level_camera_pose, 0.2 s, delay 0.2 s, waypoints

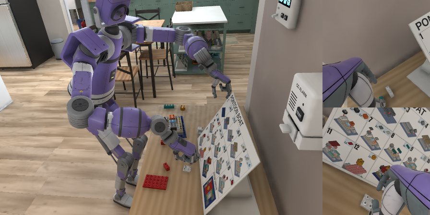R 57 716 715, 0 100 0, 97 0 -24, 13, tips 17 27 106, 18 67 108, 6 43 74, -10 40 66. L 265 592 1041, -5 98 -18, -97 0 24, 26, tips 15 -18 124, 15 -75 125, 7 -43 74, -10 -40 66. Base. Camera 761, -4 52 85, 100 7 0
R514679429500600500597500476013t500500500i500500500m500500500r500500500 L566648510495598482403500524026t500500500i500500500m500500500r500500500 B500500500

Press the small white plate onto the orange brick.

R514684429500600500597500476012t501500500m500501501 L566648510495598482403500524027t499500500
